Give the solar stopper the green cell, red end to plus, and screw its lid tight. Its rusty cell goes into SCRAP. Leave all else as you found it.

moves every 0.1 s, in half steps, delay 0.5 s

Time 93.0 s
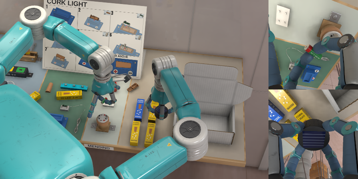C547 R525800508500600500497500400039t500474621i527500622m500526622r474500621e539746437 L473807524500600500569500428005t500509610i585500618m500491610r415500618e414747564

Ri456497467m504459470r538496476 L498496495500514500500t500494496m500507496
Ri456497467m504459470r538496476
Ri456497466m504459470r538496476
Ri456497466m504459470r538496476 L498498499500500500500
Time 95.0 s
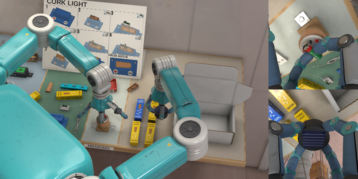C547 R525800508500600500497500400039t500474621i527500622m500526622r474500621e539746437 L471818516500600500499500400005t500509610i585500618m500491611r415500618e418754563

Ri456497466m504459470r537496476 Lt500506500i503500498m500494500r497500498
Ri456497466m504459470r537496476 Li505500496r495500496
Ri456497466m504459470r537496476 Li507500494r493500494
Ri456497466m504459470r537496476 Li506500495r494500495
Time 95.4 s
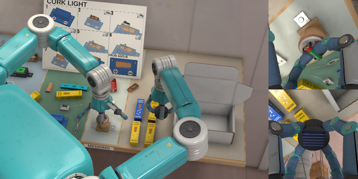C547 R525800508500600500497500400039t500474621i527500622m500526622r474500621e539746437 L471818515500600500500500400007t500510611i585500618m500489611r415500618e418754563

Ri456497466m504459470r537496476
Ri456497466m504459470r537496476
Ri456497466m504459470r537496476 Lr496500497
Ri456497466m504459470r537496476 Li504500497r495500496
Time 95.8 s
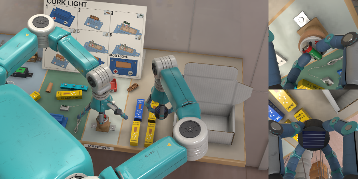C547 R525800508500600500497500400039t500474621i527500622m500526622r474500621e539746437 L471818516500600500500500400018t500516611i587500616m500484611r413500616e418755563

Ri456497466m504459470r537496476 Lr496500497
Ri456497466m504459470r537496476 Li504500497r497500497
Ri456497466m504459470r537496476 L500490500t500504500i503500497m500496500r497500497
Ri456497466m504459470r537496476 L498476499i503500497r497500497
Ri456497466m504459470r537496476 L498458499i503500497r495500496
Ri456497466m504459470r537496476 L499442497i506500495
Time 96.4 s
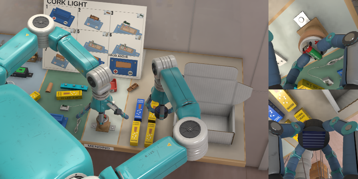C547 R525800508500600500497500400039t500474621i527500622m500526622r474500621e539746437 L471818516500600500500500400020t500517611i590500614m500483611r409500613e418754563

Ri456497466m504459470r537496476 L499446497
Ri456497466m504459470r537496476 L498470499i503500497
Ri456497466m504459470r537496476 Li502500498
Ri456497466m504459470r537496476
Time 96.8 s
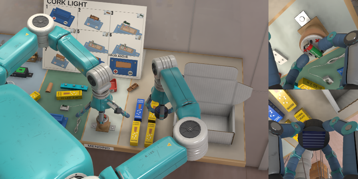C547 R525800508500600500497500400039t500474621i527500622m500526622r474500621e539746437 L471815516500600500500500400026t500520611i591500613m500480611r409500613e417752563

Ri456497466m504459470r537496476 Li501500499
Ri456497466m504459470r537496476
Ri456497466m504459470r537496476 Lt500500501
Ri456497466m504459470r537496476 Lt500505505i497500503m500495505r502500502
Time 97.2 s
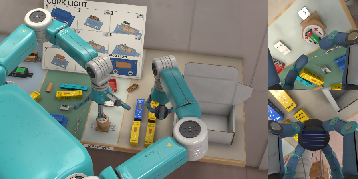C547 R525800508500600500497500400039t500474621i527500622m500526622r474500621e539746437 L471807516500600500499500400028t500521611i595500609m500479611r404500609e417748562

Ri456497466m504459470r537496476 Lt500519512i490500507m500480512r509500507
Ri456497466m504459470r537496476 Lt500536513i482500512m500461513r517500511
Ri456497466m504459470r537496476 Lt500542507i480500512m500455507r520500512
Ri456497466m504459470r537496476 Lt500532501i485500508m500466500r515500508
Ri456497466m504460470r537496476 Lt500518498
Ri456497466m504460470r537496476 Lm500494498
Ri456497466m504460470r537496476
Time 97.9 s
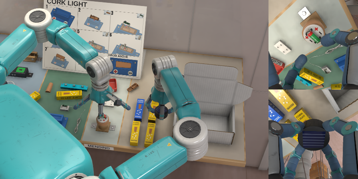C547 R525800508500600500497500400039t500474621i527500622m500526622r474500621e539746437 L472807516500600500499500400051t500532620i590500613m500468620r409500613e417748562

Ri456497466m504460470r537496476 L498498499500498500500t500497499i496500500m500503500r504500500
Ri456497466m504460470r537496476 L497494501500492500500t500488500i488500500m500512500r512500500
Ri456497466m504460470r537496476 L495490502500482500500i488500500m500512500r512500500
Ri456497466m504460470r537496476 L488484505498468499500t500490500i489500500m500511500r511500500
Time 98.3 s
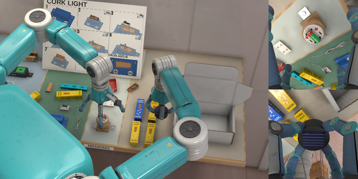C547 R525800508500600500497500400039t500474621i527500622m500526622r474500621e539746437 L472807516500600500499500400126t500571624i573500623m500428623r426500623e417748562

Ri456497466m504460470r537496476 L484478509498454499500t500494500i489500500m500511500r511500500e479482509
Ri456497466m504460470r537496476 L478476515492444498500t500495500i488500500m500511500r511500500e464484517
Ri456497466m504460470r537496476 L476478519483442498500t500495500i489500500m500511500r511500500e448492524
Ri456497466m504460470r537496476 L472486521473448495500t500494500i489500500m500511500r511500500
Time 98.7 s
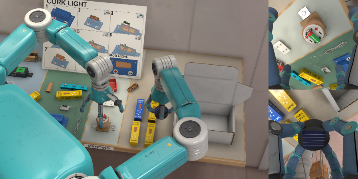C547 R525800508500600500497500400039t500474621i527500622m500526622r474500621e539746437 L471807516500600500504500400116t500564624i565500623m500436624r435500624e417748563

Ri456497466m504460470r537496476 L471490520465456492500t500493500i488500500m500511500r511500500
Ri456496466m504460470r537496476 L470494522460462490500t500492500i488500500m500511500r512500500
Ri456496466m504460470r537496476 L469496524459464487500t500491500i488500500m500512500r512500500
Ri456496466m504460470r537496476 L469498524458464486500t500491500i493500500m500511500r511500500
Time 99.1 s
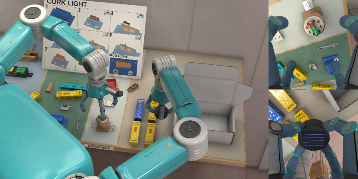C547 R525800508500600500497500400039t500474621i527500622m500526622r474500621e539746437 L468803518501600496539495408094t500556624i551500623m500449624r448500624e409745566

R496496498i456496466m504460470r537496476 L470498522457466488500t500489500i494500500m500506500r506500500
R487498499500498500500i456496466m504460470r537496476 L470498522457466488500t500488500i496500500m500504500r504500500
R473498503500494500500i456496466m504460470r537496476 L471498520459466487500t500496499i493500498m500507498r507500498
R449500506498488499500i456496466m504460470r537496476 L474502518462468486500t500486496i478500492m500522492r522500492
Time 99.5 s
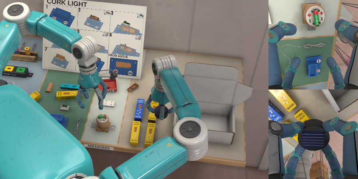C547 R525800508500600500497500400039t500474621i527500622m500526622r474500621e539746437 L462801523513595472565470430072t500547624i538500623m500461624r461500624e388750573

R427502508498484499500i456496466m504460470r537496476 L479508514466472488500t500495499i496500499m500504499r505500499
R414504512500480500500i456496466m504460470r537496476 L485516506468474492500t500488497i489500496m500511496r511500496
R409504512500478500500i456496466m504460470r537496477e473500537 L493520501471478491500t500503502i511500504m500489504r489500504
R409504512497478501500i456496466m504460470r537496477e466496541 L497524496475480491500m500490503
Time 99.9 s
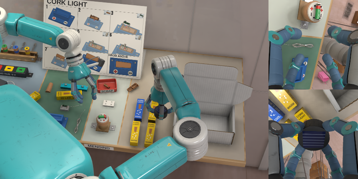C547 R523800508500600500498500400039t500474621i527500622m500526622r474500621e538746438 L456801527532580449575446463051t500534624i531500623m500470624r469500624e366756573

R409504512497478501500i456496466m504460470r537496476e464498542 L500526496477480492500r489500503
R409506512499478502500i456496466m504460470r537496476e461502542 L501528494478482495500
R409504512499478502500i456496466m504460470r537496477 L502526492478482495500i502500500
R419506510500482500500i456496466m504460470r537496477 L502526492477480492500
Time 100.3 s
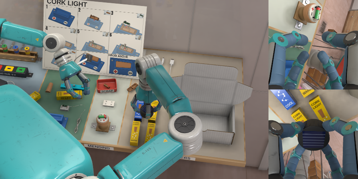C547 R507801510500600499511499401039t500474621i527500622m500526622r474500621e533746445 L452803529550562440575434494028t500524621i519500620m500482620r482500620e354761570

R433510506500488500500i456496466m504460470r537496477 L501526494477482492500
R451516505499492502500i456496466m504460470r537496476 L501524494481484494500
R469520503i456496466m504460470r537496476 L503518495485486494500
R481516501i456496466m504460470r537495477 L501512494489490496500
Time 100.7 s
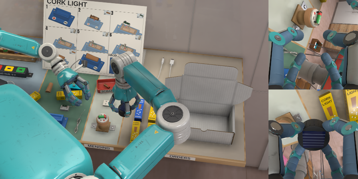C547 R488803513500600498527498404039t500474621i527500622m500526622r474500621e524746454 L453809529562549438571431517044t500529623i529500623m500471623r471500623e349768569

R488510500i456496466m504460470r537495477 L500508496492494498500
Ri456496466m504460470r537495477
R498500499i456496466m504460470r537495477
Ri456496466m504460470r537495477
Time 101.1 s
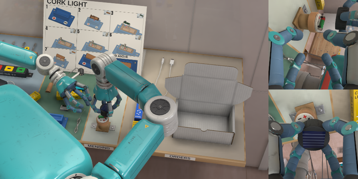C547 R475806515500600497535497407039t500474621i527500622m500526622r474500621e518749459 L454815527572535441563432537045t500529624i530500623m500471623r470500623e346777566

Ri456496466m504460470r537495477
Ri456496466m504460470r537495477 Lt500496500i497500500m500503500r504500500
R498500499i456496466m504460470r537495477 L500502500t500487500i488500500m500512500r512500500
R497504501i456496466m504460470r537495477 L503508499t500487500i488500500m500512500r512500500
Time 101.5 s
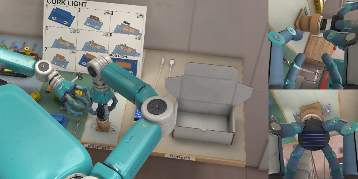C547 R473808515500600497535497407039t500474621i527500622m500526622r474500621e518750460 L454816527575531442561433542045t500529624i530500623m500471623r470500623e345780565

R497508501i456496466m504460470r537495477 L505510496t500487500i487500500m500513500r513500500
R497508501i456496466m504460470r537495477 L509508491t500494500i488500500m500512500r512500500
R498506499i456496466m504460470r537495477 L510506490t500494500i494500500m500506500r506500500
R498506499i456496466m504460470r537495477 L508506489t500496499i494500499m500505499r506500499
R498506499i456496466m504460470r537495477 L508508489t500492496i491500495m500509495r509500495
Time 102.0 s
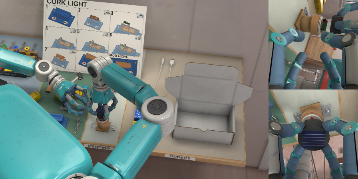C547 R473809515499600497535498406039t500474621i527500622m500526622r474500621e517750460 L455817527575531442561433542027t500519624i522500624m500479624r479500624e345781565

R498506499i456496466m504460470r537495477 L510506490t500498500i497500500m500502500r502500500
R500506500i456496466m504460470r537495477 L510504490t500495498i493500497m500507497r507500497
R500504500i456496466m504460470r537495477 L508504490t500498500i497500499m500503499r503500499
R498504499i456496466m504460470r537495477 L509502491t500501501i501500501m500499501r499500501
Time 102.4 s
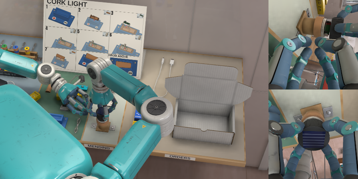C547 R472811515499600497535498407039t500474621i527500622m500526622r474500621e517751460 L457819525575531442561433542009t500511624i512500624m500488624r488500624e348783565

R498502499i456496466m504460470r537495477 L509500491t500502501
R498502499i456496466m504460470r537495477 L509498491t500501500
R498502499i456496466m504460471r537495477 L509498491
Ri456496466m504460471r537495477 L510498490
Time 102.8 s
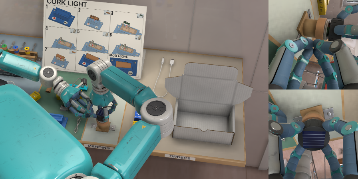C547 R472813515499600497535497407039t500474621i527500622m500526622r474500621e517752460 L459821523575531442561433542002t500508623i508500622m500492622r492500622e350784566

R501500498i456496466m504460471r537495477 L514500487
Ri456496466m504460470r537495476 L513500489
Ri456496466m504460470r537495476 L508500493
R498500499500514500500i456496466m504460470r537495477 L505498496
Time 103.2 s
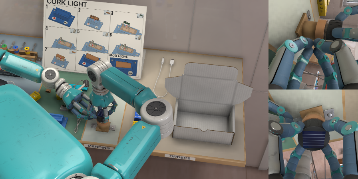C547 R472814515499600497535497407039t500474621i527500622m500526622r474500621e517753460 L461822522575531442561433542005t500509623i510500624m500491624r491500624e353785566

R498500499500530500500i456496467m504460471r537495477
R500500500500550500500i456496467m504460470r537495477e501494498 Lt500502502
R500500500500568500500i456496467m504460471r537495477 Lt500503502
R500500500500588500500i456496466m504460470r537495476
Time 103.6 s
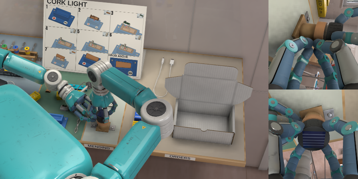C547 R472814515500600497535498407039t500474621i527500622m500526622r474500621e517753460 L464822520575531442561433542004t500508622i510500624m500491624r491500624e356785567

R501502498500602500500i456496466m504460470r537495476 Lt500504502
R501500498501610503500i456496467m504460471r537495477e504492497 Lr500500499
R501500498501612503500i456496466m504460470r537495476 Lt500505502
R501502498500610500500i456496466m504460470r537495476
